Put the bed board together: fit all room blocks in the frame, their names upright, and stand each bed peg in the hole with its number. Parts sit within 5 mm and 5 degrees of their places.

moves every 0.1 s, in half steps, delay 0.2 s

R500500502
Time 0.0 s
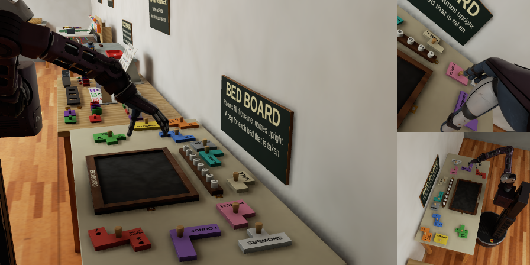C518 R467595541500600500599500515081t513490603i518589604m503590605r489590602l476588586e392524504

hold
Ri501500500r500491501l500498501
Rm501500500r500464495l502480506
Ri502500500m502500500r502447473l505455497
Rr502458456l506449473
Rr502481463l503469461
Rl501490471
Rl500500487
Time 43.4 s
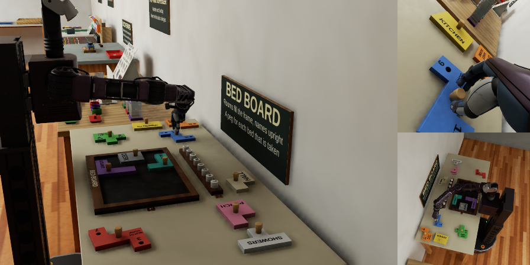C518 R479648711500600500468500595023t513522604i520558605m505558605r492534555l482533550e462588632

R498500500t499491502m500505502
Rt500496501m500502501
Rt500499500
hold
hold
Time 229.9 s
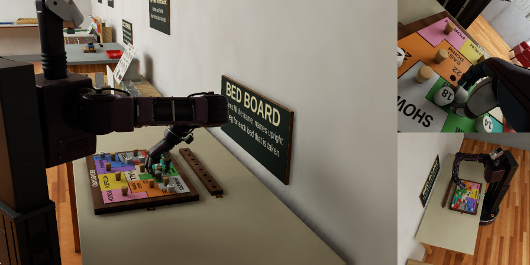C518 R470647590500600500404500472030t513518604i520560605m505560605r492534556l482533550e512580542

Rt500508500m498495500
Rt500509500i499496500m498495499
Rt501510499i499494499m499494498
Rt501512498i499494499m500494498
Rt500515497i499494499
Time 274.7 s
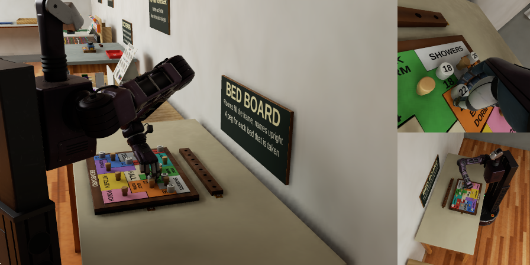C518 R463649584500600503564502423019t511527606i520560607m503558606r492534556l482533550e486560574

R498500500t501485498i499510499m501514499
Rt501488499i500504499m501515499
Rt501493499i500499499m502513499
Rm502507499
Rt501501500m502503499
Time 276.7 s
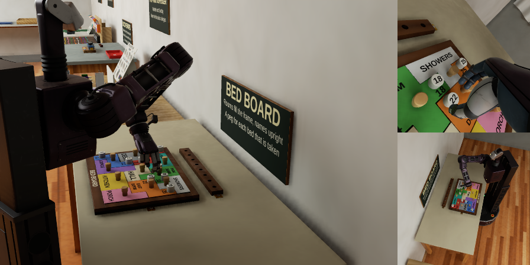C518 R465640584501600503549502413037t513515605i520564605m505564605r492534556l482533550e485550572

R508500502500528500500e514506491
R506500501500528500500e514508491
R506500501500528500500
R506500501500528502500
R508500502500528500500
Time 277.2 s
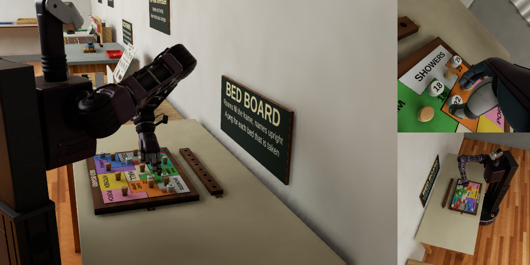C518 R467640585501600502525502403037t513515605i520564605m505564605r492534556l482533550e489552570

R508500502500528500500e510502492
R508500502498526500500e510502492
R505500503500526500500e519514488
R505500503500528500500
R508500502500528500500
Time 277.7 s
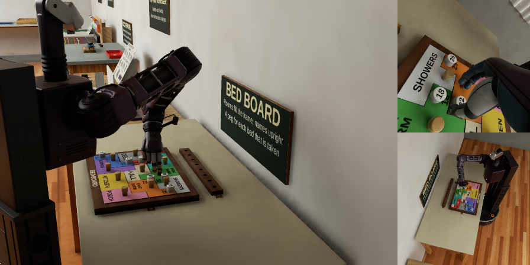C518 R469640585501600501500501400037t513515605i520564605m505564605r492534556l482533550e493554567

R508500502500528500500
R506500501500526500500
R506500501500526500500
R506500501500528500500e508500490
R506500501498528500500
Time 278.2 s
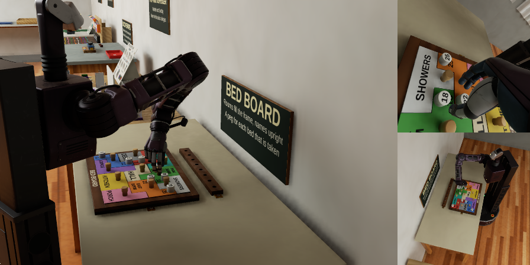C518 R472640586501600501475501403037t513515605i520564605m505564605r492534556l482533550e497556563

R507498504500528500500
R507500504500528500500
R506500501500526500500
R504500501500522500500
R504498501500516500500
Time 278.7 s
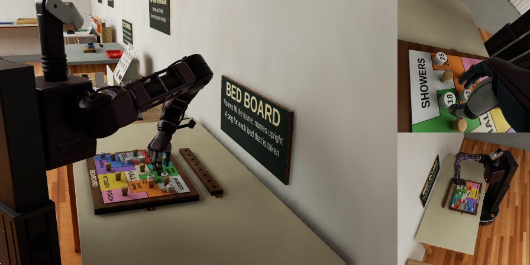C518 R474640586501600500450501414037t513515605i520564605m505564605r492534556l482533550e500557560

R502498502500510500500
hold
hold
R496500499
R496502499t500501500e494496507
R498516502t500506499i500497500m500497499r500500499l500500499
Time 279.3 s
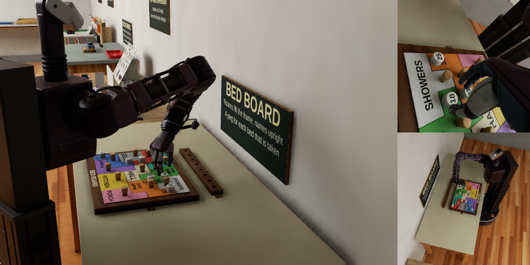C518 R475640587501600500444500417037t513515605i520564605m505564605r492534556l482533550e501558558

R497530503t500501500i500499500m500499500
R499538504t500506499i500497500m500497500
R498536502502500500500t500499500i500499500m500500501l501500500
R498522502
Rr500500501
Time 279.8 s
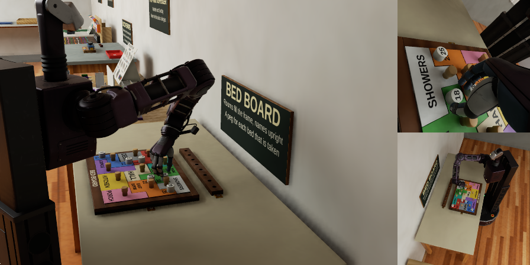C518 R475647587501600500444500417030t513519604i520562605m505562605r492534555l482533550e501563560

hold
Rt500499500m500500499
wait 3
R496498499
hold
hold
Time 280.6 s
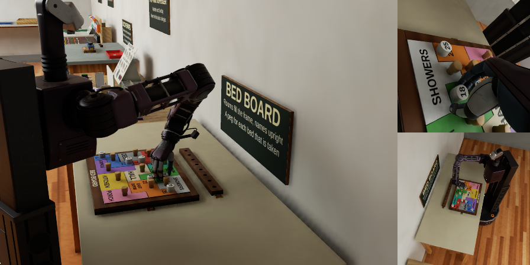C518 R475649587501600501444501417032t512517604i520561605m505562605r492534556l483533550e501563561

hold
Rt501507501i499497501m498497501
Rt500507500
Rt500508500i500496500m498496500
Rt501509499i500494499m500495499
Rt501509499i500494499m500495499
Rt501510498i499494499m500495499
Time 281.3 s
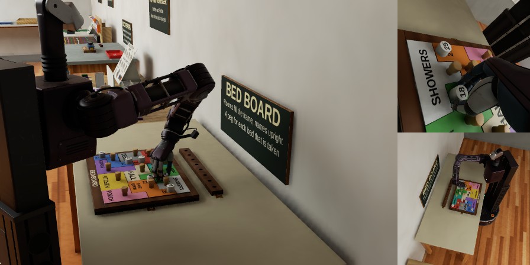C518 R475649587501600501444501417022t513524605i519558606m503558605r492534556l483533550e501563560

Rt501512497m500495499
Rt500512497
Rt500513497
Rt499513497
Rt499513497
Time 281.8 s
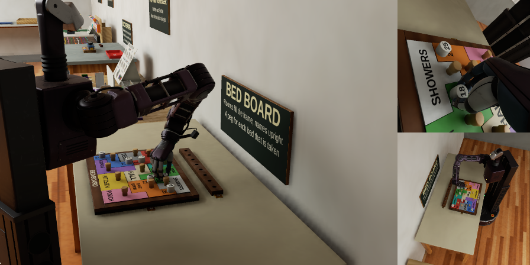C518 R474648587501600501444501417018t512526605i519558606m503555605r492534556l483533550e501563560

hold
hold
R498500500500494500500
R498500500500490500500
R496500499500486500500e499510504
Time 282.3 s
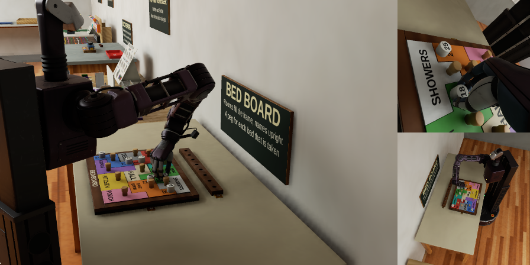C518 R475648587501600501445501417018t511527605i519558606m503556605r492534556l483533550e501563561

R496500499500488500500
R498500500500492500500
hold
hold
Rt498497500i500504500m500504500
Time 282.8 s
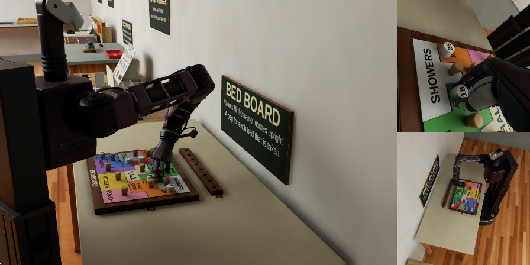C518 R475648587500600501453501412018t511527605i519558606m503556606r492534556l483533550e501564561

Rt499493500m500503499
Ri500504500m500503499
Rt500494500i500504500m500504500
Rt499494499i499502499m500505500
Rt499497499
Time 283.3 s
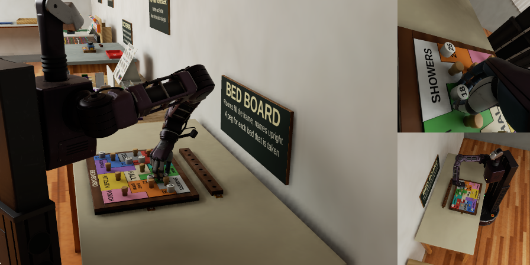C518 R475649587500600501453501412028t510521605i519563606m502559605r492534556l483533550e501564561

Rm501502500
hold
Rt500501500
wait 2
Rt500508500i500497501m500497501
Rt500509500i501497501m499497501
Rt501509499i501496500m499496500
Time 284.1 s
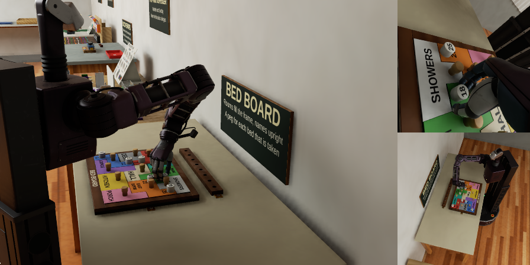C518 R475649587500600501453501412031t509520605i518564606m503563605r492534556l483533550e501564561

Rt502510499i501495500m500495500
Rt502510498i500495499m500495499
Rt502511497i500495499m500495499
Rt503512497i500494499m500494498
hold
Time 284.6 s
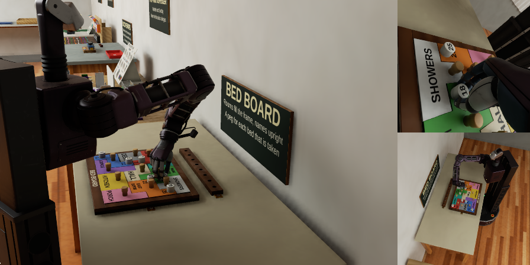C518 R475649587500600501453501412018t510528604i519560606m503558606r492534556l483533550e501564561

Rt503512497i499494499m501496499
hold
hold
R498500500500514500500
R498502502500526500500
R498502500500526500500
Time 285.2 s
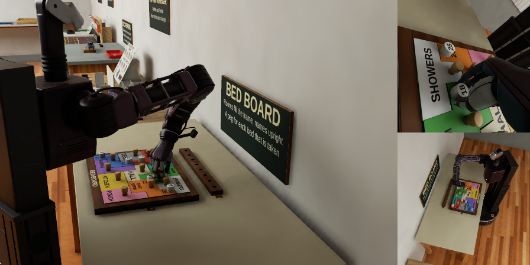C518 R474649587500600501450501414017t511529605i520561606m503558606r492534556l483533550e501564561

R498502500500518500500
R498502502500510500500
hold
hold
R496502499t500496500i500503500m500504500
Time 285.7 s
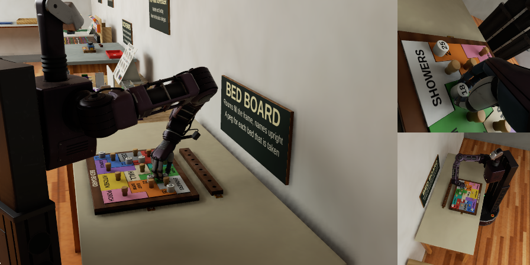C518 R475649588500600500438500422017t511530605i520561606m503558606r492534556l483533550e503565558

Rt500494500i500505500
Rt501494500i500505500
Rt500493500i500502500m500504500
Rt499492500i500499500
Ri499498500
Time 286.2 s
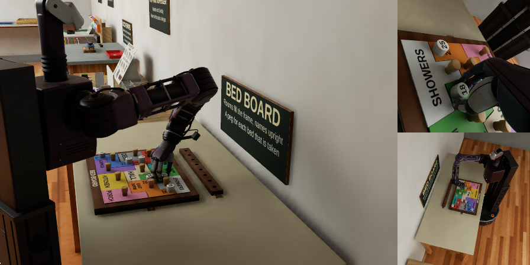C518 R474649587500600500438500422029t511523605i520566606m503562606r492534556l483533550e503566558

hold
hold
Rt499500500
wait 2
R498482500
R498464500
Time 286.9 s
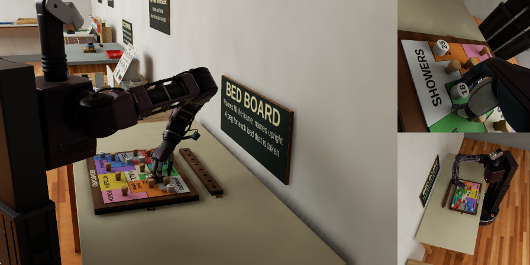C518 R475649587500600501438501422034t509517605i519564606m503564605r492534556l483533550e503566558

R494454499498498500500
R486456497i499501500e494468499
R467472491500492500500t500501500
R452488487500488500500
R450498485498488500500
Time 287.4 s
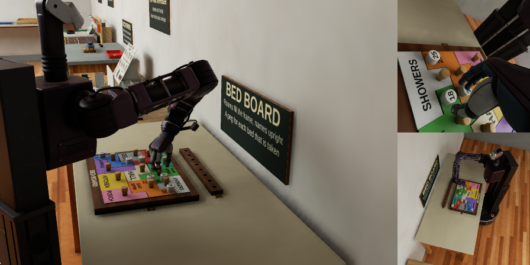C518 R472640586500600500440500420034t509517605i518564606m503564605r492534556l483533550e503559557

R457500489498490500500
R475500492
hold
hold
hold
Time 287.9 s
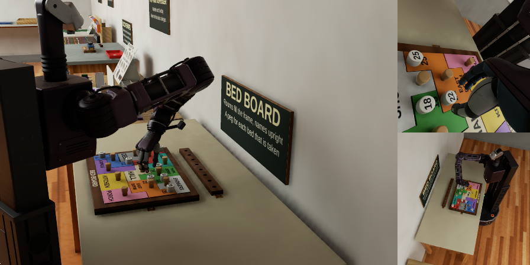C518 R464640584501600499446500416034t509518605i518564606m503564605r492534556l483533550e501558560

R496518501
R495536503
R497542503
R500538502e506534501
R498524500e507526497
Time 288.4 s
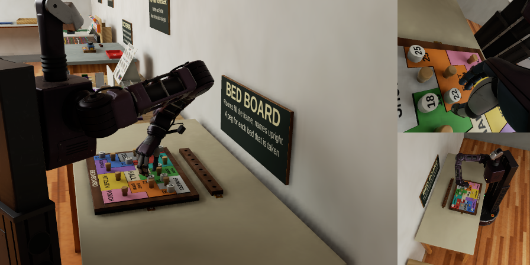C518 R463645584500600499446499416034t509518605i518564606m503564605r492534556l483533550e500563561

hold
hold
hold
Rt500507500i500495500m500497501
Rt501509500i501495500m500496500
Rt501509500i501495500m500495500
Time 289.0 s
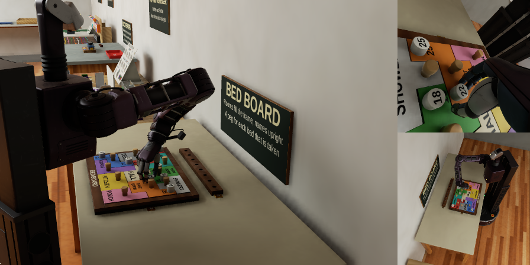C518 R463649584500600499446500416034t509518605i518564606m503564606r492534556l483533550e501566561

Rt502510499i500494499m500495499
Rt502511498i500494499m500495499
Rt502512497i500493499m500495499
Rt502512497m500495499
Rt502512497m500495499
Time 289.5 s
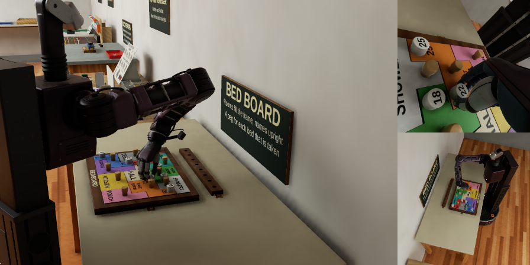C518 R463649584500600499446500416018t510528605i519560606m503557605r492534556l483533550e501566561

Rt502512497
hold
Rt502512497
hold
R498500500500504500500
R498502500500518500500
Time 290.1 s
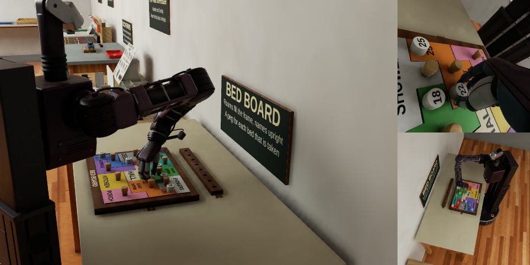C518 R463648584500600499446500416016t511529605i520560607m503555605r492534556l483533550e501566561

R498502500500534500500
R497502497500534500500
R497502497500524500500
R496502499500512500500
hold
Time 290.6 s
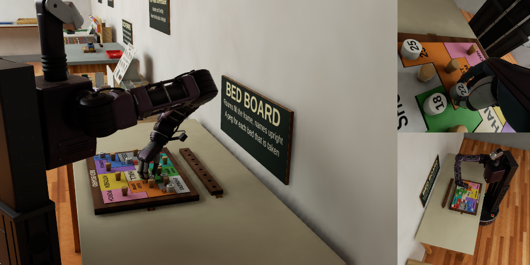C518 R464649584500600499430500429016t509529605i520560607m503555605r492534556l483533550e504567557

hold
R496502499500510500500
R498502500500518500500e512514484
R498500500500514500500
hold
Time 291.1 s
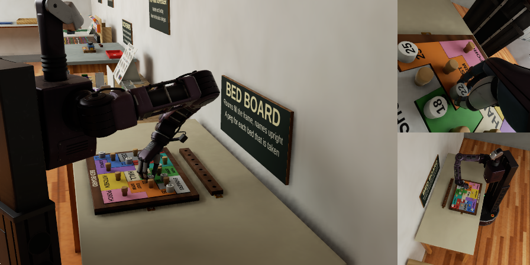C518 R463649584500600499424500435016t509529605i520560607m503555605r492534556l483533550e506568555

hold
Rt500497500i500503500m500504500
Rt501494500i500505500m500503499
Rm500503499
Rt501494500m500504500
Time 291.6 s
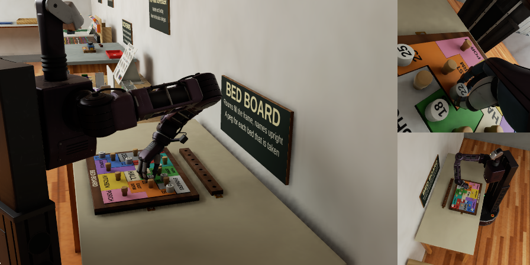C518 R463649584500600499422499438021t510527605i520563607m503557605r492534556l483533550e506569554

Rt499494499i499500499m500505500
Rt499494499i498500499m501505501
hold
Ri499500500
Ri499500500m500501500
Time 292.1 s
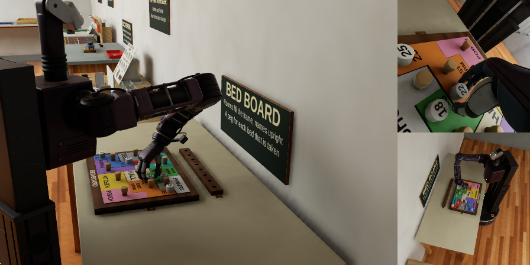C518 R463649584500600499422499438033t510518604i518564606m503563605r492534556l483533550e506569554

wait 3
R498484500
R498468500
R498454500
R501450496500498500500
R512464484500494500500
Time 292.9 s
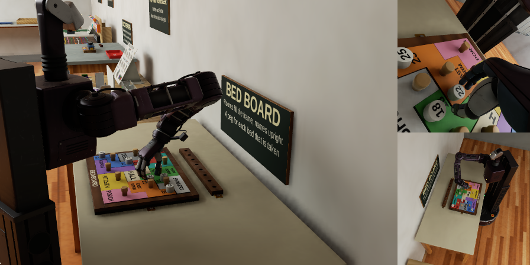C518 R463644584500600499422500438034t509518604i518564606m503564605r492534556l483533550e507565552

R525482471500490500500e513484470
R540496458500486500500t500501500e516488463
R549504447500482500500e521496453
R551508444500482498500e519498453
R549506445500482498500e517498452
